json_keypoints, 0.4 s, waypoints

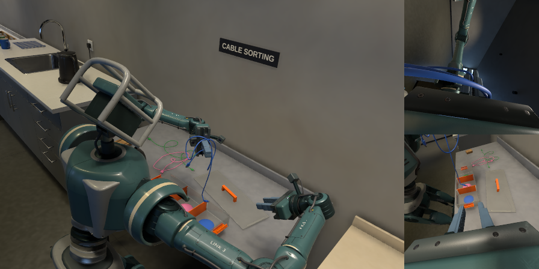R 400 -337 246, 1 85 -53, 100 0 1, 30. L 307 -146 390, -56 -83 5, 3 5 100, 2. Base. Camera -323 -706 917, 64 60 -48, 71 -70 7
{"right": {"points": [399.3, -439.1, 309.2, 375.2, -337.2, 245.5, 425.1, -337.2, 246.2]}, "left": {"points": [374.5, -47.1, 383.3, 307.5, -145.7, 401.0, 306.9, -146.8, 378.6]}, "base": [0.0, 0.0, 0.000]}

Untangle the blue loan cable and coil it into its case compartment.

{"right": {"points": [399.9, -438.8, 309.0, 375.7, -336.9, 245.4, 425.6, -336.9, 246.0]}, "left": {"points": [402.3, -51.6, 244.3, 334.5, -151.1, 249.3, 335.1, -150.3, 228.2]}, "base": [0.1, 0.1, 0.000]}
